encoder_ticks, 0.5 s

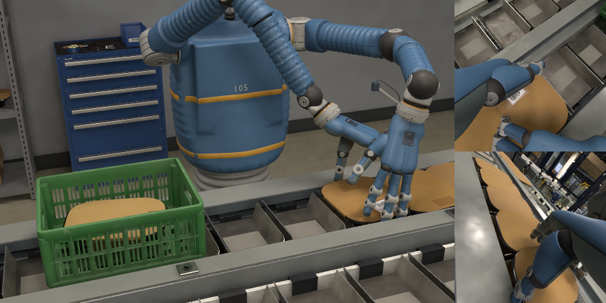R joints 130 -23 28 92 -2 14 -15, 676 240 91, 17 10 -98, 67 72 19, 154, tips 31 -19 196, 37 162 200, 7 163 200, -22 163 194. L joints 94 26 82 54 -68 -81 17, 763 190 142, -62 -14 -77, -77 30 57, 63, tips 113 -139 138, 56 -213 171, 9 -243 165, -39 -228 159. Torso joints 338. Camera 2084 -662 876, -88 27 -39, 31 95 -3
3522,1789,2371,3095,2021,2203,1883,154,31,-19,196,37,162,200,7,163,200,-22,163,194,3120,2345,2986,2666,1277,1123,2245,63,113,-139,138,56,-213,171,9,-243,165,-39,-228,159,338

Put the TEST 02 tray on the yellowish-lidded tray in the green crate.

3567,1795,2394,3154,2087,2299,1778,140,15,-1,199,37,163,200,7,162,200,-22,163,194,3137,2333,2993,2644,1291,1079,2242,47,113,-140,138,57,-218,165,11,-231,177,-37,-220,166,338
